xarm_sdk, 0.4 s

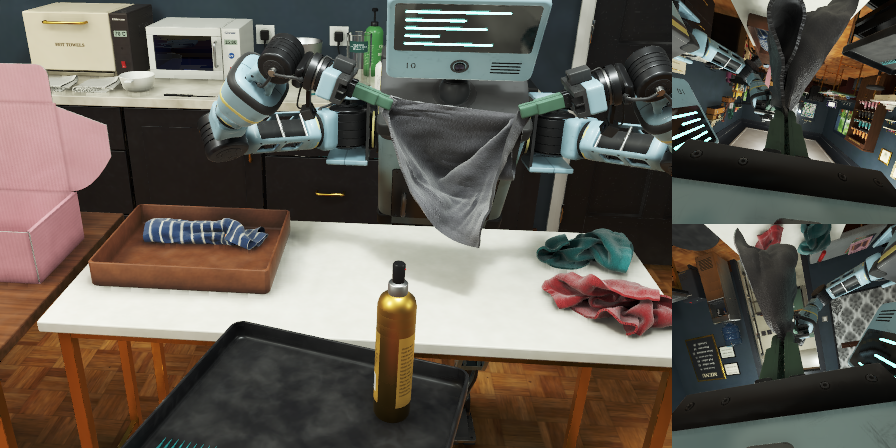R 486 -146 1165, 10 94 -33, -100 10 -1, 4. L 507 101 1164, 0 -94 -33, 100 -1 0, 2. Base. Camera 1670 -120 1477, -90 -9 -43, -10 99 1
right.set_servo_cartesian([486.4, -146.2, 1165.4, -177.8, 70.8, -93.6])
right.set_gripper_position(30)
left.set_servo_cartesian([506.8, 100.5, 1164.4, 179.6, 70.7, 89.3])
left.set_gripper_position(19)
base.move(0.0, 0.0, 0.0)

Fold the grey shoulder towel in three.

right.set_servo_cartesian([488.1, -144.5, 1166.2, -178.2, 70.3, -94.4])
left.set_servo_cartesian([507.7, 99.4, 1164.3, 179.9, 70.0, 89.5])
left.set_gripper_position(24)
base.move(0.0, -0.1, 0.0)
